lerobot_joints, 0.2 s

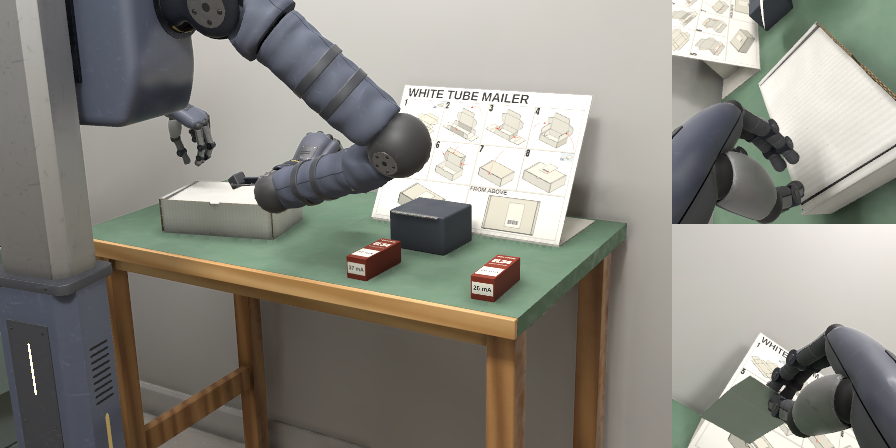R joints 17 49 -78 115 -77 -78 111, 458 -182 964, 88 -3 -47, 47 -2 88, 0, tips 15 40 124, 24 52 125, 7 51 125, -10 42 56, -22 42 51. L joints 49 49 -62 91 91 -57 -58, 534 191 933, 14 1 -99, -12 99 -1, 15, tips 15 -30 124, 24 -60 125, 7 -60 125, -10 -40 66, -21 -39 59. Torso joints 801. Base. Camera -1080 -984 1355, 85 44 -28, 45 -89 -4
{"right_j1.pos": 16.6, "right_j2.pos": 48.7, "right_j3.pos": -78.2, "right_j4.pos": 115.0, "right_j5.pos": -76.9, "right_j6.pos": -78.3, "right_j7.pos": 111.1, "right_grip.pos": 0, "right_thumb_x.pos": 15.1, "right_thumb_y.pos": 39.6, "right_thumb_z.pos": 123.7, "right_index_x.pos": 24.0, "right_index_y.pos": 51.5, "right_index_z.pos": 124.9, "right_middle_x.pos": 6.6, "right_middle_y.pos": 51.1, "right_middle_z.pos": 125.2, "right_ring_x.pos": -10.0, "right_ring_y.pos": 42.1, "right_ring_z.pos": 56.1, "right_little_x.pos": -21.9, "right_little_y.pos": 41.9, "right_little_z.pos": 50.9, "left_j1.pos": 49.2, "left_j2.pos": 49.2, "left_j3.pos": -61.9, "left_j4.pos": 91.1, "left_j5.pos": 90.6, "left_j6.pos": -56.5, "left_j7.pos": -58.1, "left_grip.pos": 16, "left_thumb_x.pos": 15.3, "left_thumb_y.pos": -29.8, "left_thumb_z.pos": 124.2, "left_index_x.pos": 23.5, "left_index_y.pos": -59.7, "left_index_z.pos": 124.9, "left_middle_x.pos": 6.6, "left_middle_y.pos": -60.3, "left_middle_z.pos": 124.7, "left_ring_x.pos": -10.1, "left_ring_y.pos": -39.9, "left_ring_z.pos": 65.9, "left_little_x.pos": -21.3, "left_little_y.pos": -38.9, "left_little_z.pos": 59.4, "t1.pos": 800.6, "forward.pos": 0.0, "left.pos": 0.0, "turn_left.pos": 0.0}

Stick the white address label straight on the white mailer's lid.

{"right_j1.pos": 18.2, "right_j2.pos": 40.7, "right_j3.pos": -78.8, "right_j4.pos": 112.7, "right_j5.pos": -76.5, "right_j6.pos": -77.1, "right_j7.pos": 105.6, "right_grip.pos": 0, "right_thumb_x.pos": 16.1, "right_thumb_y.pos": 45.2, "right_thumb_z.pos": 121.7, "right_index_x.pos": 23.1, "right_index_y.pos": 48.3, "right_index_z.pos": 123.8, "right_middle_x.pos": 6.3, "right_middle_y.pos": 47.1, "right_middle_z.pos": 122.7, "right_ring_x.pos": -10.5, "right_ring_y.pos": 41.6, "right_ring_z.pos": 56.7, "right_little_x.pos": -21.4, "right_little_y.pos": 41.7, "right_little_z.pos": 50.9, "left_j1.pos": 49.2, "left_j2.pos": 49.2, "left_j3.pos": -61.8, "left_j4.pos": 91.2, "left_j5.pos": 90.7, "left_j6.pos": -56.6, "left_j7.pos": -58.1, "left_grip.pos": 1, "left_thumb_x.pos": 15.7, "left_thumb_y.pos": -38.5, "left_thumb_z.pos": 121.6, "left_index_x.pos": 23.0, "left_index_y.pos": -57.0, "left_index_z.pos": 123.9, "left_middle_x.pos": 6.1, "left_middle_y.pos": -57.7, "left_middle_z.pos": 123.7, "left_ring_x.pos": -10.2, "left_ring_y.pos": -40.3, "left_ring_z.pos": 64.9, "left_little_x.pos": -21.1, "left_little_y.pos": -39.4, "left_little_z.pos": 58.4, "t1.pos": 799.6, "forward.pos": 0.0, "left.pos": 0.0, "turn_left.pos": 0.0}
